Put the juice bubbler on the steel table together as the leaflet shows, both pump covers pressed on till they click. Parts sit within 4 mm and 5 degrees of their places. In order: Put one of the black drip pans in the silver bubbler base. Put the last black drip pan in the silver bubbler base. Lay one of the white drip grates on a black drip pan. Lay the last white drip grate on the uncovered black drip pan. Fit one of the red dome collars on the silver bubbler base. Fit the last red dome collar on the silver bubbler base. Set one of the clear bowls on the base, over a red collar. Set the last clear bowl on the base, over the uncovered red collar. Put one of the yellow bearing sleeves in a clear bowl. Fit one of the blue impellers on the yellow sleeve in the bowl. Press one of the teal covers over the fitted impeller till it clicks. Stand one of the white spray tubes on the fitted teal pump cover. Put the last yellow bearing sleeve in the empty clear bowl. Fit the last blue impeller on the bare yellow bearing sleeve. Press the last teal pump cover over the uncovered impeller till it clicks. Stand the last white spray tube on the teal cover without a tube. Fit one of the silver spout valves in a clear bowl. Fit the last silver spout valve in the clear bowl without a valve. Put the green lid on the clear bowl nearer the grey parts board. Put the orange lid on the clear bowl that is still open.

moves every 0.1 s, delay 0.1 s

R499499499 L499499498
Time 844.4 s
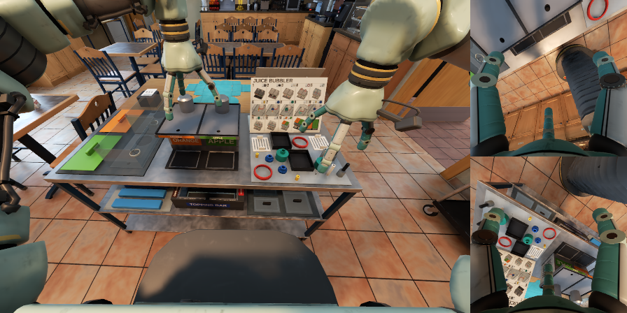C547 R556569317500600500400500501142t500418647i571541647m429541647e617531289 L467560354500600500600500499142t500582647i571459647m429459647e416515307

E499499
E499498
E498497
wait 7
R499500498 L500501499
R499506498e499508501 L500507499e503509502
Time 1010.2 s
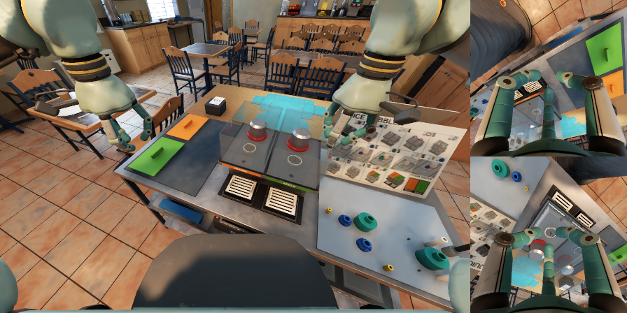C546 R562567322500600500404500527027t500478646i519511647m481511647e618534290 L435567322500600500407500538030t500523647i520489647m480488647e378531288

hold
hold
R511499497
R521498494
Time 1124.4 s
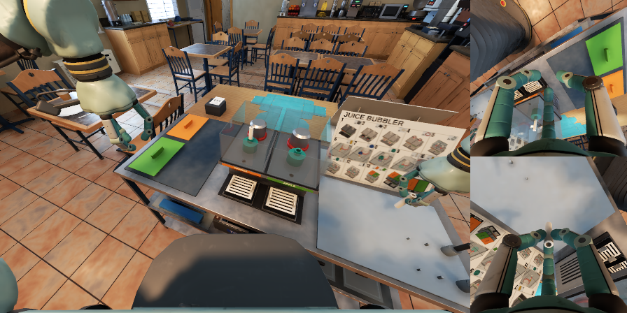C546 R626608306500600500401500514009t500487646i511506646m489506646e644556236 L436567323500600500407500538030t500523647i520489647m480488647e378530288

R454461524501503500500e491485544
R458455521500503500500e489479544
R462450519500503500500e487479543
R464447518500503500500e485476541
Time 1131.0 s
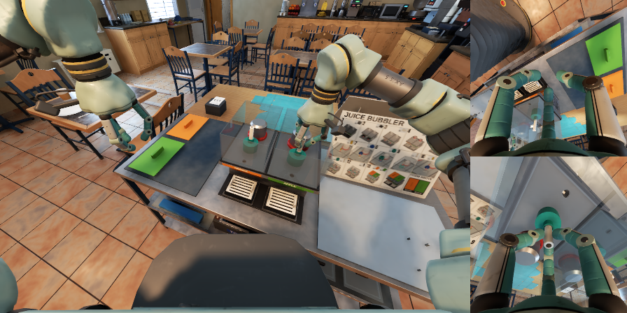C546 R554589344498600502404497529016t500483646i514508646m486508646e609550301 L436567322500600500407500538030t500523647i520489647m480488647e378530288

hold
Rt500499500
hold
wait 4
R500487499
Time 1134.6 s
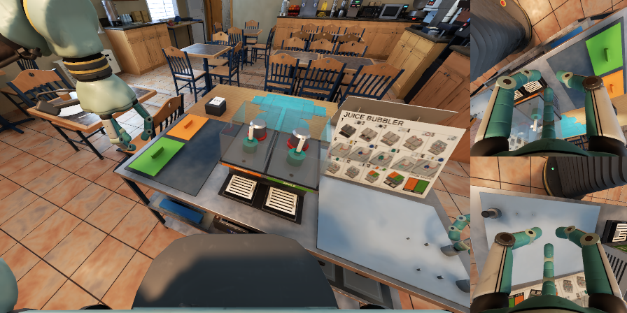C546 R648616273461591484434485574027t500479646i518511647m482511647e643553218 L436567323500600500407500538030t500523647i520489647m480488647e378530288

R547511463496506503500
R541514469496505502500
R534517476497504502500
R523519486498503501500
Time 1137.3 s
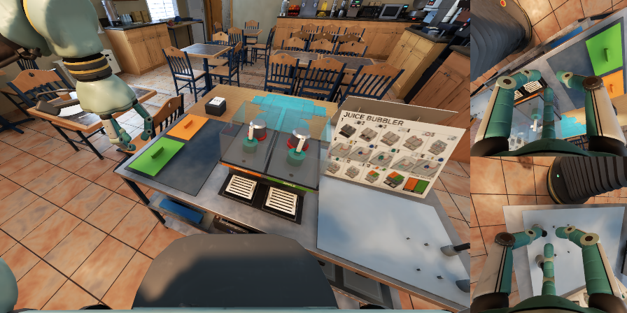C546 R669629258455588482442487580027t500479646i518511647m482511647e644555225 L435567323500600500407500538030t500523647i520489647m480488647e378530288

R498519499m504497500
R498517499t500504500i495497500m504497500
R499510499t500504500i495497500m505497500
Rt500504500i495497500m505497500
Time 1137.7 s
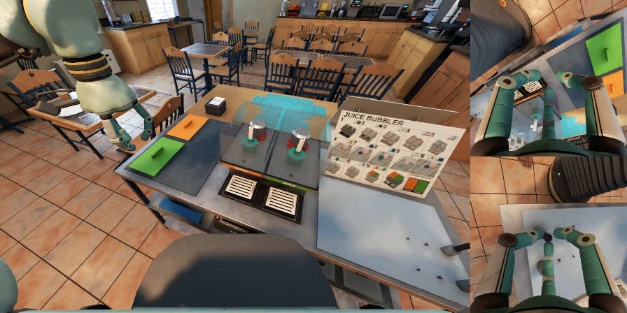C546 R668637258455588482442487580018t500483646i515509647m485509647e644557228 L435567323500600500407500538030t500523647i520489647m480488647e378530288

R499499499t500504500i495497500m505497500
Rt500501500i497499499m502499499
Rt500504498i492496496m507496496
Rt500508495i488493492m512493492
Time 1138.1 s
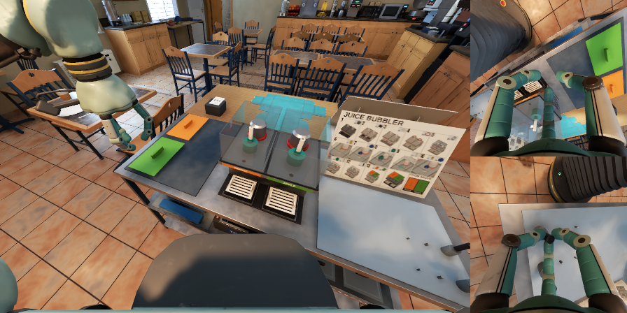C546 R668638258455588482442487581012t500485647i512507648m488507648e644558228 L435567323500600500407500538030t500523647i520489647m480488647e378530288

Rt500511494i486491490m514492491
R499497499t500510495i487492492
R499488499
R499477499
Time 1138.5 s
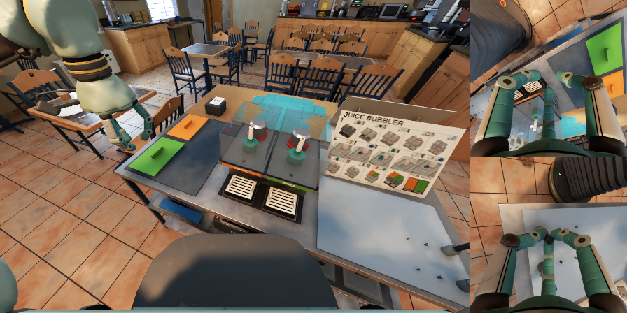C546 R668638258455588482442487580009t500486646i510506646m489506646e644558228 L435567323500600500407500538030t500523647i520489647m480488647e378530288

R498466499e500495488 Le501499501
R498459499e499494486
R495453501
R490450504500500499500
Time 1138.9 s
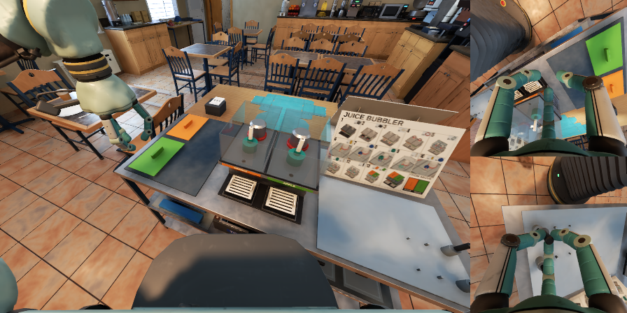C546 R668629258456588483442487580009t500486646i510506646m489506646e643556224 L435567323500600500407500538030t500523647i520489647m480488647e378530288

R476455512
R463463520
R451477526
R445487529500500500500
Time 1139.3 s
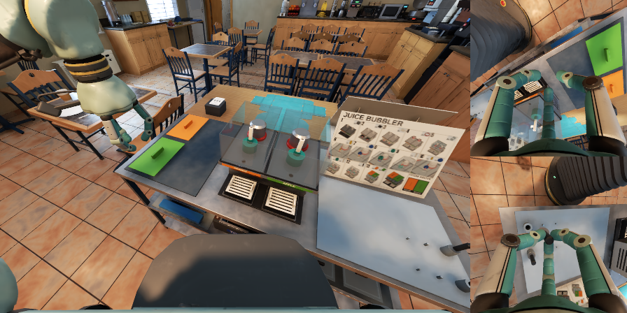C546 R662614261457588483442487580009t500486646i510506646m489506646e643552218 L435567323500600500407500538030t500523647i520489647m480488647e378531288

R443494530500500500500i488492493m512492493e501509502
R443496531e502511508
R443496531500500500500e502511513
R443495531
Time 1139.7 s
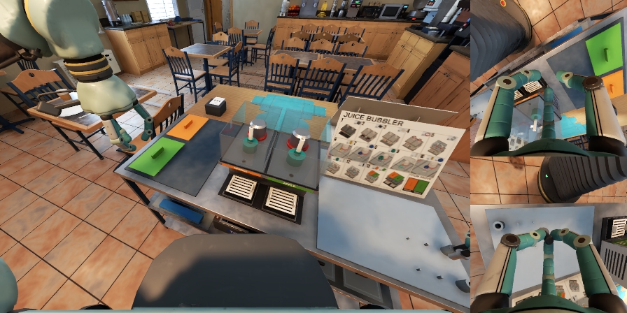C546 R643610272458589482442488580009t500486646i510506646m489506646e643554217 L436567323500600500407500538030t500523647i520489647m480488647e378530288

R443493530501500500500
R443490530501500500500
R445483529
R448475528500500499500
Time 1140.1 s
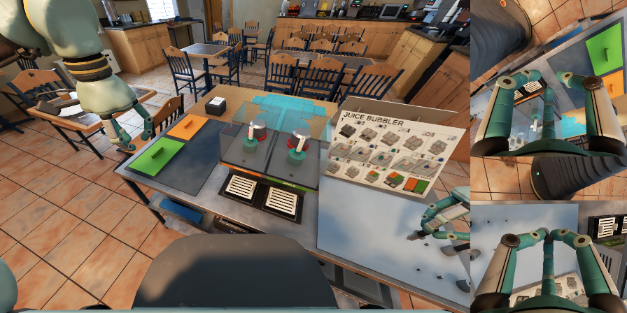C546 R623608284458589482441488580009t500486646i510506646m489506646e644556224 L436567323500600500407500538030t500523647i520489647m480488647e378530288

R453465525
R457457523
R462451520501500500500
R465447518
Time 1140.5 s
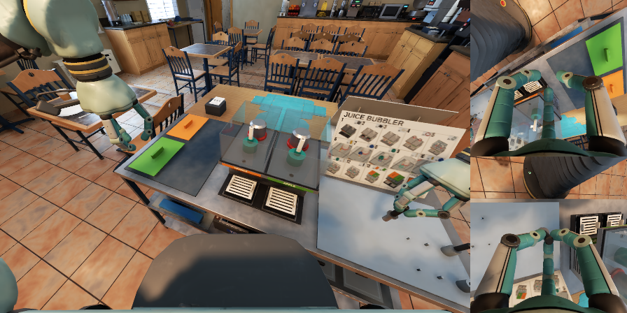C546 R605598293459590482441490580009t500486646i510506646m489506646e644556236 L436567323500600500407500538030t500523647i520489647m480488647e378530288

R467446516e492488541
R467445516500500500500e490484544
R467446518e488481544
R464449519500500499500
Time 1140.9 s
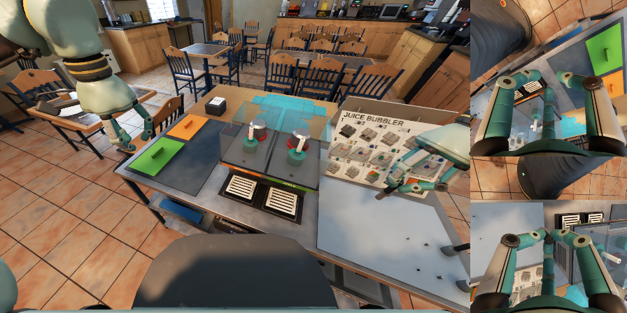C546 R594580300460590483441489580009t500486646i510506646m489506646e642552250 L436567322500600500407500538030t500523647i520489647m480488647e378530288

R459456521t500511495i489492494
R454463524
R449473527
R446482529501500500500
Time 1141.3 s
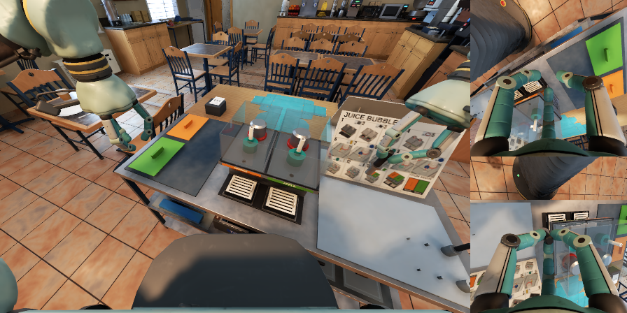C546 R580563308461590483441490580009t500486646i510506646m489506646e635545267 L436567322500600500407500538030t500523647i520489647m480488647e378530288

R444491529
R444496529501500499500
R444498530
R443499530
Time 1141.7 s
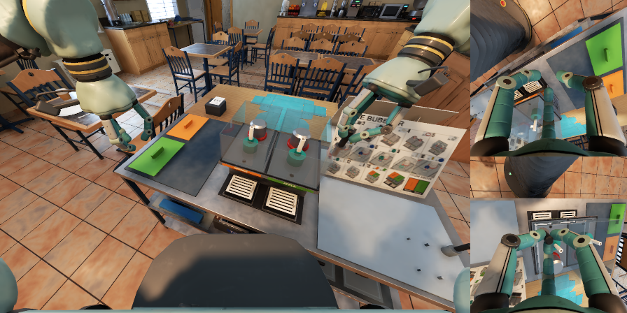C546 R561559319462591483441490580009t500486646i510506646m489506646e624542284 L436567322500600500407500538030t500523647i520489647m480488647e378530288

R443499530
R443499530
R444499530501501499500
R444500530i490492493m511491493
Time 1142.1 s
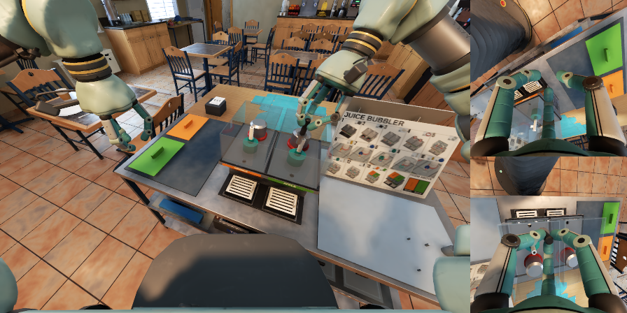C546 R541559330462591483440490580009t500486646i510506646m489506646e609540300 L436567322500600500407500538030t500523647i520489647m480488647e378530288

R444500530
R445502529
R451513526501500500500
R459527522
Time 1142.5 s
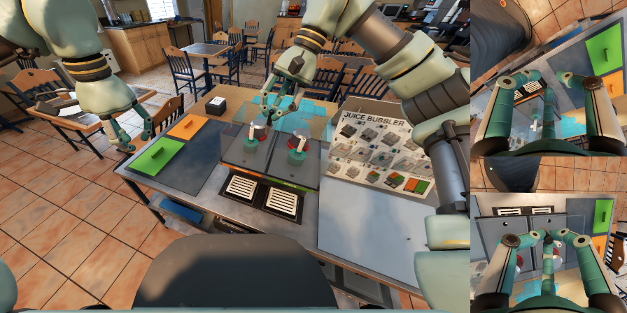C546 R521560342463591483441491580009t500486646i510505646m489505646e590537311 L436567322500600500407500538030t500523647i520489647m480488647e378530287

R474542514
R488550506
R499549500
R502543498
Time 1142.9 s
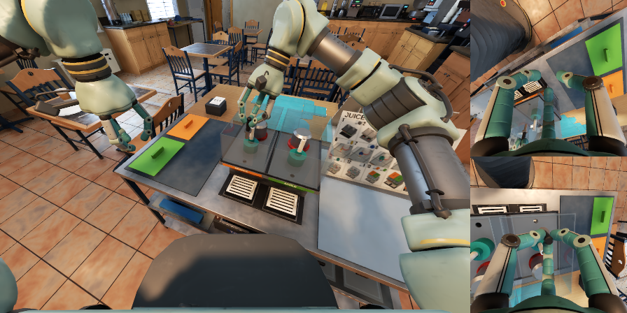C546 R509572348464592483441491580009t500486646i510505646m489505646e581545316 L436567322500600500407500538030t500523647i520489647m480488647e379530287

R502532498500500500500
R500524498
R500513499
hold
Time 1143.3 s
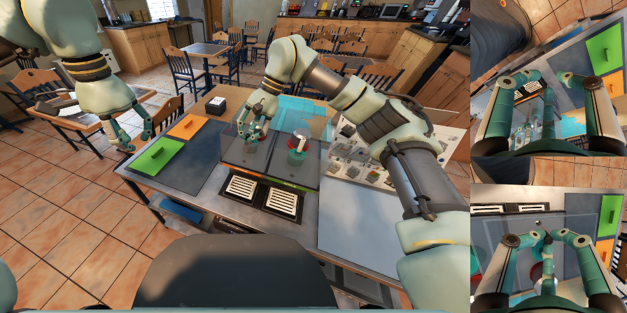C546 R509586348464592483441491580009t500486646i510505646m489505646e583554316 L436567322500600500407500538030t500523647i520489647m480488647e378530287

hold
hold
Rt499511494i491492494m512492493
hold
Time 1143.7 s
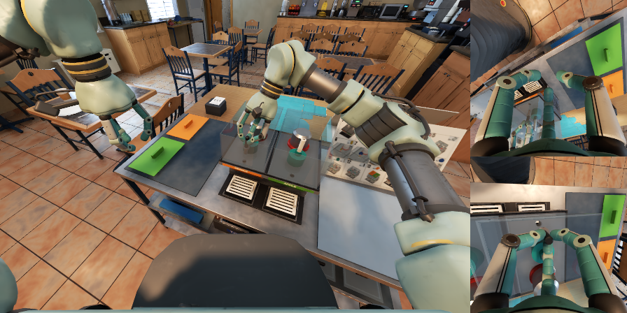C546 R509588348464592483441491580009t500486646i510505646m489505646e583555316 L436567322500600500407500538030t500523647i520489647m480488647e379530287

R502499498
R503499498
hold
hold
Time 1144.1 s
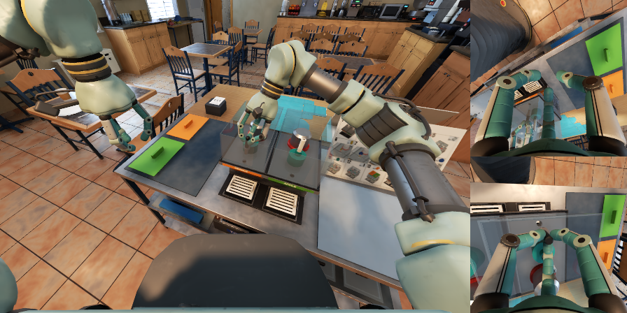C546 R510588348464592483441491580009t500486646i510505646m489505646e584555316 L436567322500600500407500538030t500523647i520489647m480488647e379530287

hold
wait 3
R499503494
R497508491501500501500
R497512490
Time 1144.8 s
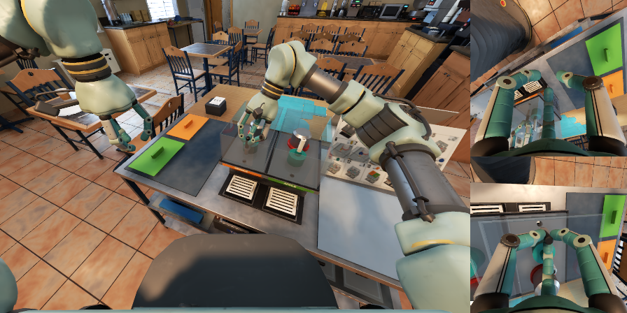C546 R510589347464592483441491580009t500486646i510505646m489505646e584556316 L436567322500600500407500538030t500523647i520489647m480488647e379530287

R498512493
R500508496
Rt499512494i492492495
hold
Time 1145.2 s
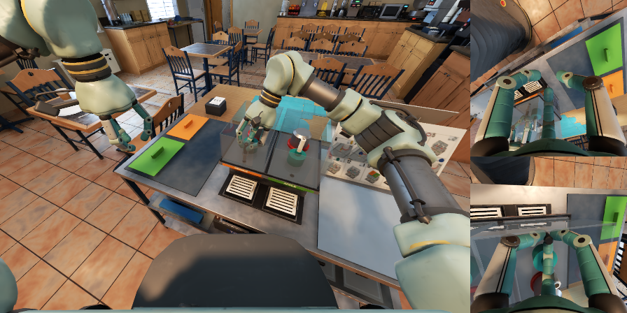C546 R509593345463592484441490580009t500486646i510505646m489505646e585560315 L436567322500600500407500538030t500523647i520489647m480488647e378530287

hold
hold
R500501499
R500503499
R500506498
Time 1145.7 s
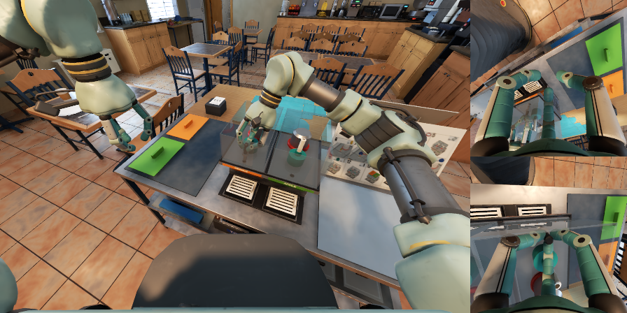C546 R509593345463592484441490580009t500486646i511505646m489505646e585560315 L436567322500600500407500538030t500523647i520489647m480488647e379530287

R501506498
R501506498
R501505499
R500505499500500499500
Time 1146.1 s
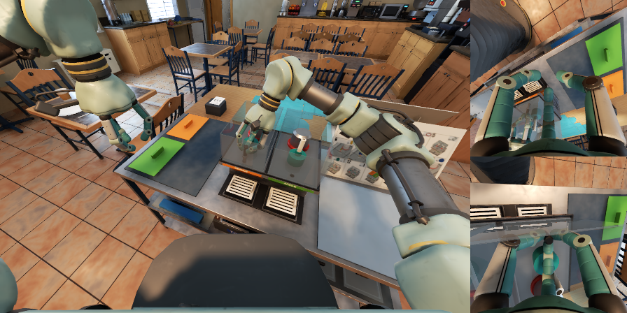C546 R508595345463592484441490580009t500486646i511505646m489505646e585562315 L436567322500600500407500538030t500523647i520489647m480488647e379530287

R501505499
R500506498
R501506498
R501506498
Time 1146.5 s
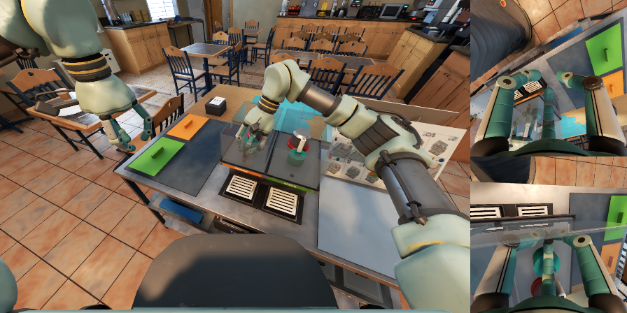C546 R508598345464592484441491580009t500486646i511505646m489505646e585563315 L436567322500600500407500538030t500523647i520489647m480488647e379530287

R501506499
R501506499
R500506499
R500504499
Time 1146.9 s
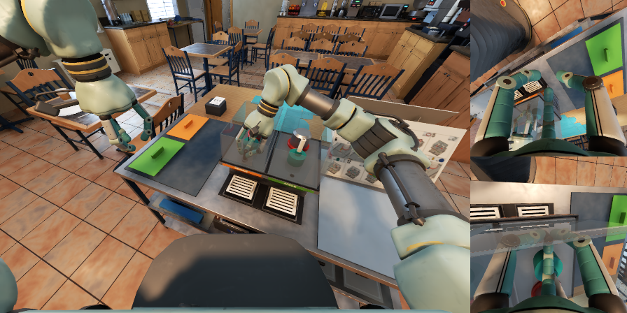C546 R508600345464592484441491580009t500486646i511505646m489505646e585565315 L436567322500600500407500538030t500523647i520489647m480488647e379530287

hold
R501500498
hold
Rt499512494i491493495m510491494
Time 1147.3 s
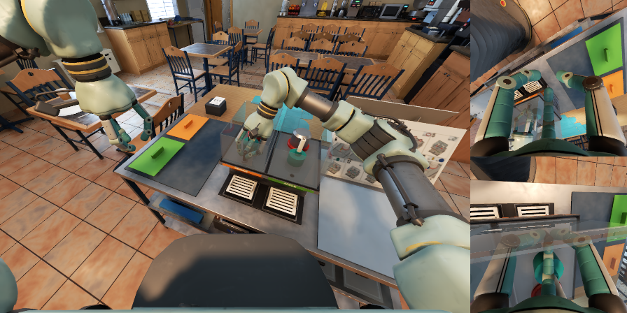C546 R508602345464592484441491580009t500486646i511505646m489505646e585565315 L436567322500600500407500538030t500523647i520489647m480488647e379530287

R501499499
hold
Rt499509495i493495496m508493495
Rt500503499i498498499m503498499
R501498499500500501500t500499500i501500500m499500500
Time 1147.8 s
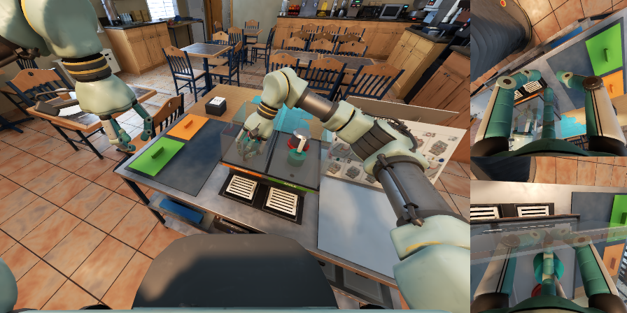C546 R508602345464592484441491580010t500486646i511505647m489506646e585566315 L436567322500600500407500538030t500523647i520489647m480488647e379530287

R501497498t500498500i502501500m498501500
R501497498501501502500t500497500i503501500m497502500
R502496498501501502500t500497500i502502500m496502500
R502496499501501503500
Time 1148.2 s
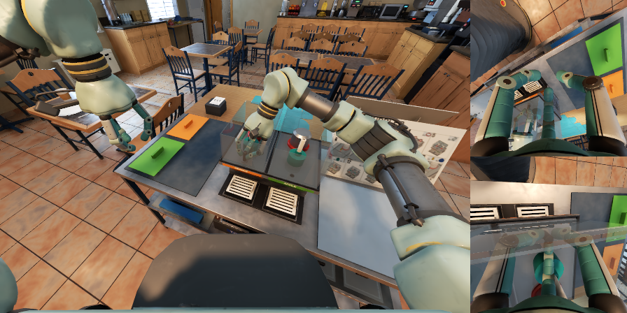C546 R508601345463592484441490580014t500483646i513506647m488507647e586566315 L436567322500600500407500538030t500523647i520489647m480488647e379530287

R502496498
Rt500498499m496501500
hold
Rt500498500
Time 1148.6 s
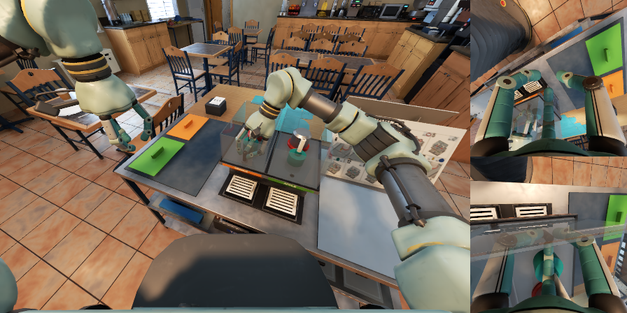C546 R509601345461591485442488580018t500481646i515508647m486508646e587567314 L436567322500600500407500538030t500523647i520489647m480488647e378530287

Rm497502501
R501497499m496502502
R501488498
R500477498
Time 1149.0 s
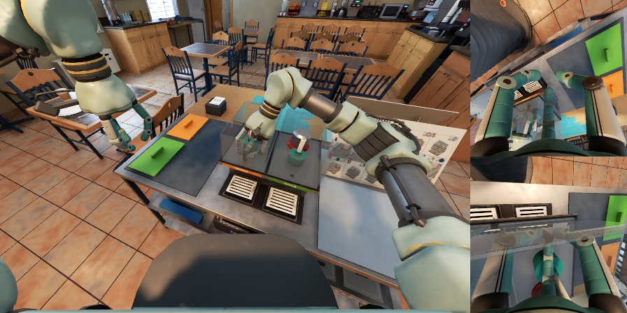C546 R509600345461591485442488580019t500480646i515508647m486507645e587566314 L436567322500600500407500538030t500523647i520489647m480488647e379530287

R500464498m499501500
R500456498m502499499
R500447499
R502442498t500497501i504502500m498501500
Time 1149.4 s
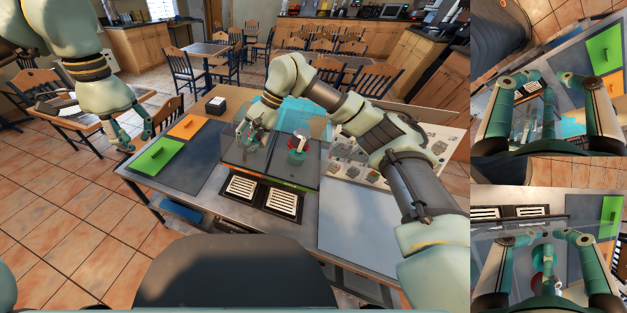C546 R509590345461591485442488580021t500480646i515508647m483509647e586560315 L436567322500600500407500538030t500523647i520489647m480488647e378530287

R512442494500498500500t500499500m497502500
R525449489500496500500
R542466484500494500500t500501500i502501499
R553483479500492500500
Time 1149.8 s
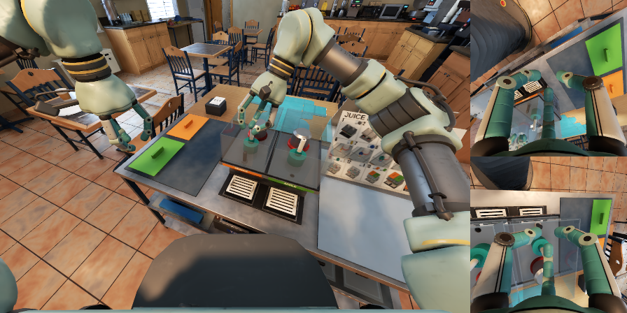C546 R512571343461591485440488579026t500478646i518510647m482510646e587546314 L436567322500600500407500538030t500523647i520489647m480488647e379530287

R561495477499491500500i500501500
R562498476499490500500
R561498476499490500500
R560498476499490500500
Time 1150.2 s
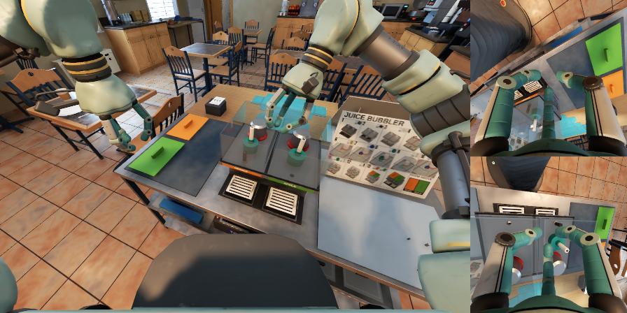C546 R531567336463591480433488573026t500479646i519511647m481510646e602543306 L436567322500600500407500538030t500523647i520489647m480488647e378530287

R560498476499490500500
R561498476499490500500
R561498476499490500500
R561499475499490500500
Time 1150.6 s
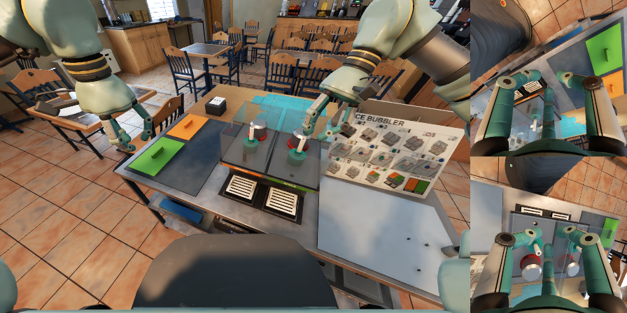C546 R553566328465590475424488564026t500479646i519511647m481510646e616541293 L436567322500600500407500538030t500523647i520489647m480488647e378530287

R560501476499490500500
R559505476499489500500
R557513477499489500500
R554522478499489500500
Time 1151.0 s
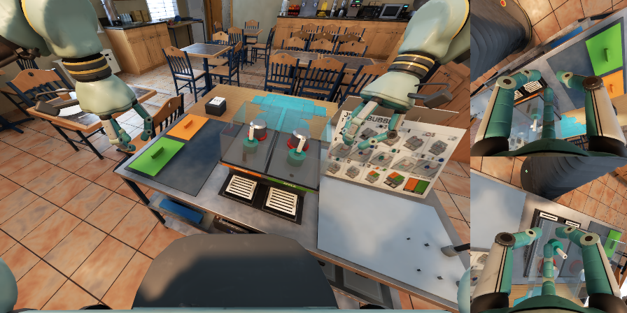C546 R575567319467590470417488554026t500479646i518511647m481510646e627539280 L436567322500600500407500538030t500523647i520489647m480488647e378530288

R549533480499489499500
R545540482500489499500
R540546484500490499500
R538548485500490500500
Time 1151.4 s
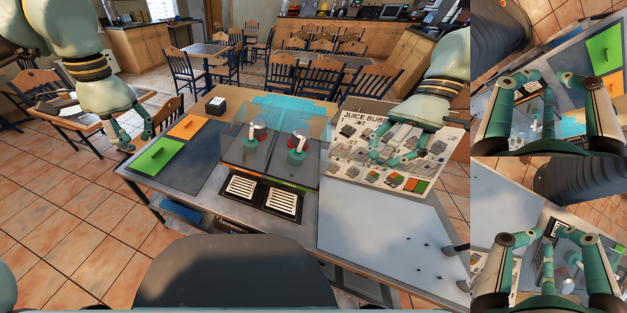C546 R593578312472589465411488543026t500479646i518511647m481510646e634542268 L436567322500600500407500538030t500523647i520489647m480488647e378530288

R537549485499490500500
R538548484499490500500
R541545483500490500500
R545540482500490500500
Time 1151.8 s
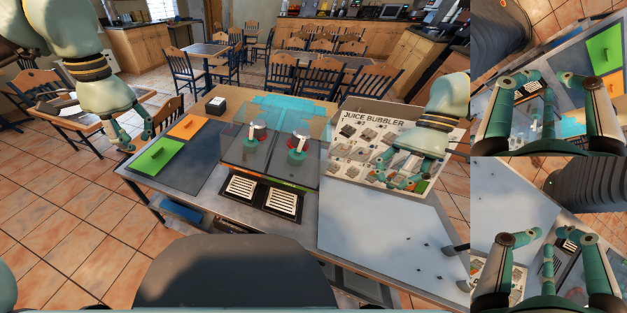C546 R607595307475589461406488532026t500479646i518511647m481510646e638548261 L436567322500600500407500538030t500523647i520489647m480488647e378530288

R549533480500490500500
R553526479500490499500
R556519477500490499500
R557514477500490499500
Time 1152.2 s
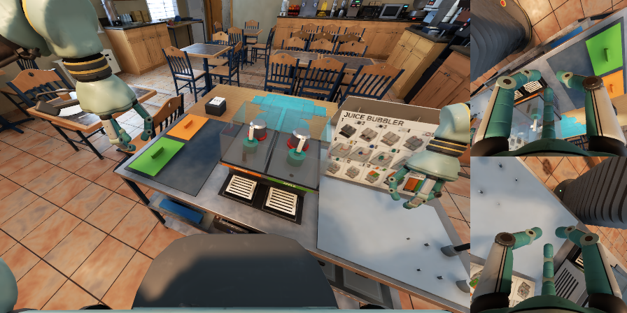C546 R625609300480589458403487520026t500479646i518511647m481510646e641552254 L436567322500600500407500538030t500523647i520489647m480488647e378530288

R558511477499490500500
R558510477499490500500
R558509476499490500500
R558509476500490499500
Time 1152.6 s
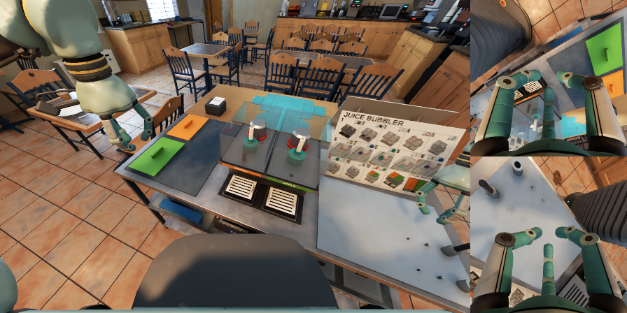C546 R646614292484588455401487509026t500479646i518511647m481510646e642554249 L436567322500600500407500538030t500523647i520489647m480488647e378530288

R557510477500490499500
R554510479500490499500
R546513484500491499500
R536516489500493499500
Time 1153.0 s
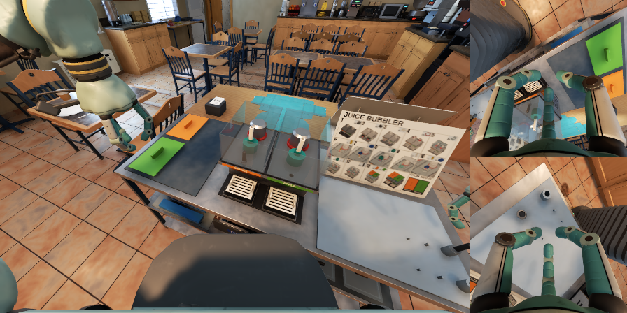C546 R667618284490588454401487497026t500479646i518511647m481510646e642555248 L436567322500600500407500538030t500523647i520489647m480488647e378530288

R523519495
R512519499500498499500
R504512501
R501505501
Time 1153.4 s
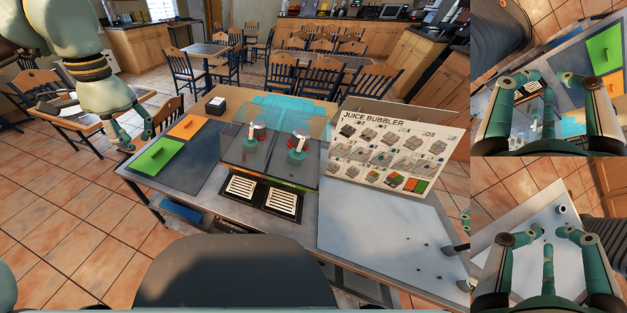C546 R677625281493588453401487491026t500479646i518511647m481510646e641557253 L435567322500600500407500538030t500523647i520489647m480488647e378530288

hold
hold
hold
hold
hold
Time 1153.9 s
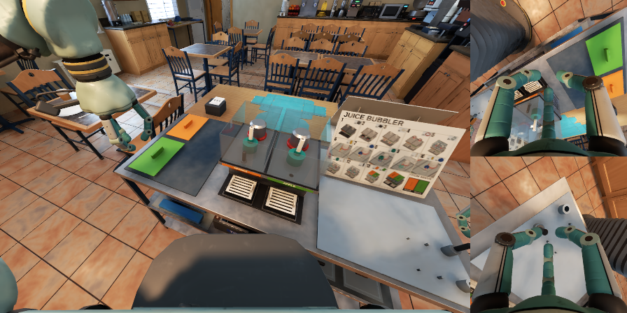C546 R678627282493588453401487491026t500479646i518511647m481510646e640558255 L435567322500600500407500538030t500523647i520489647m480488647e378530288

R497498499
R496497499
hold
hold
hold
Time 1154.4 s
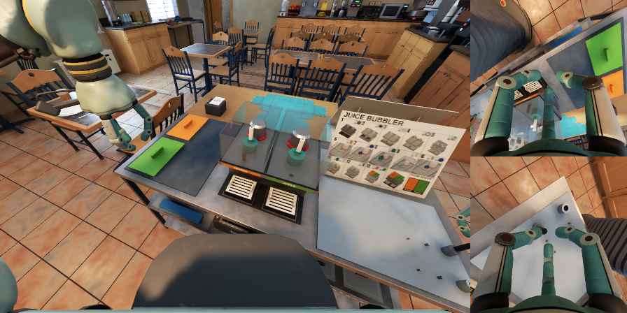C546 R677627282493588453401487491026t500479646i518511647m481510646e641557254 L436567322500600500407500538030t500523647i520489647m480488647e378530288

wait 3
R499507496500499501500
R499515494
R499522494
R499522497t500504500i496498500m503499500
R499521498i495497500m504498500
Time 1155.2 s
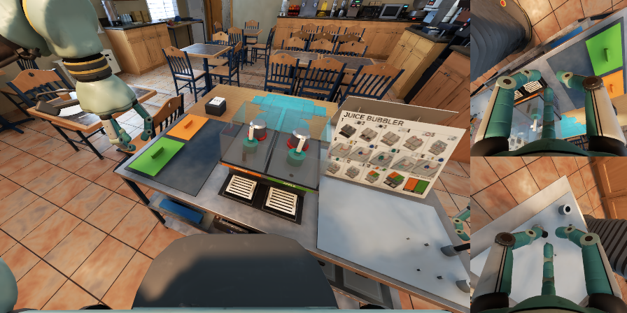C546 R677631280493588452401486490026t500479646i518511647m481510646e641559254 L436567322500600500407500538030t500523647i520489647m480488647e378530288

R499517498t500504500i495497500
R499510499t500504500i495497499m504498500
Rt500504500i495497499m504498500
Rt500504500i495497500m504498500
